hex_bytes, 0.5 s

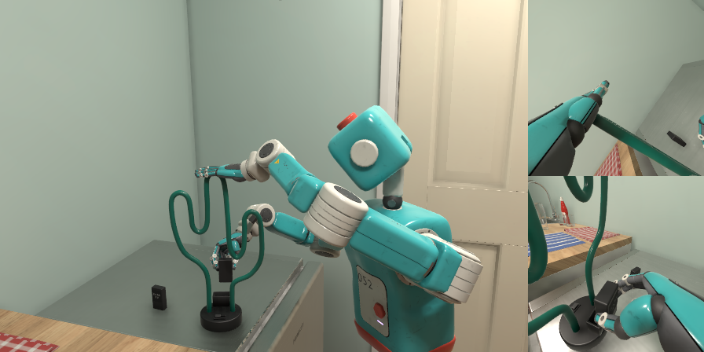R -101 464 1032, -2 64 -77, -100 0 2, 26, tips 10 13 82, 16 48 83, 5 48 83, -7 28 37, -14 28 33. L -96 274 982, -42 87 24, 76 48 -44, 20, tips 36 -68 49, 18 -96 63, 1 -100 68, -9 -93 67, -26 -80 57. Camera 1423, -1 24 97, 100 2 0

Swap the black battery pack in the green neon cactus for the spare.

4B852879A7137ED8CCD527F37F280C7FB80D80180080080080080080080080080080D7FD7F6800800800AF28008008008008008008157E87F57F1806807800800800
